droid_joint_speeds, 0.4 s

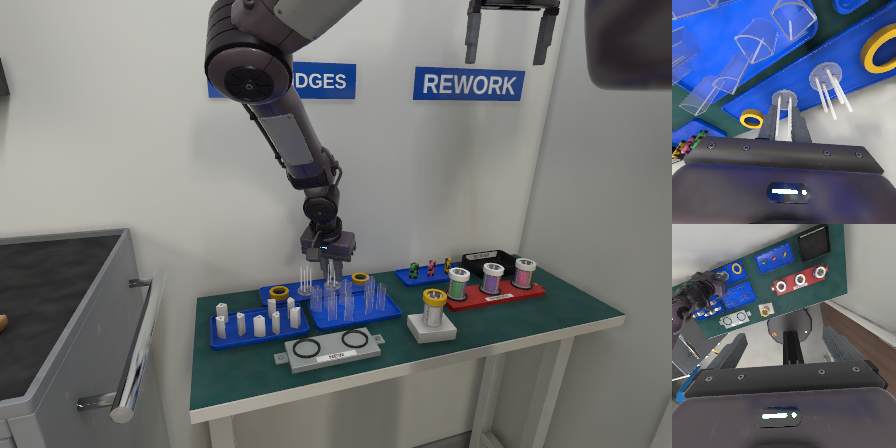R joints 154 -5 -137 100 -26 54 -160, 443 30 496, 0 0 -100, 0 -100 0, 110. L joints 50 46 -89 64 -32 -8 76, 546 309 36, 32 -14 -94, 41 91 1, 18. Torso joints 923. Base. Camera -216 367 439, 94 -8 -34, -8 -100 2

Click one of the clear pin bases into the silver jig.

[0.00, 0.00, 0.00, 0.00, 0.00, 0.00, 0.00, 0.00, 0.05, 0.12, 0.05, 0.20, -0.10, -0.07, 0.04, 0.89, 0.000, 0.000, 0.000, 0.000]
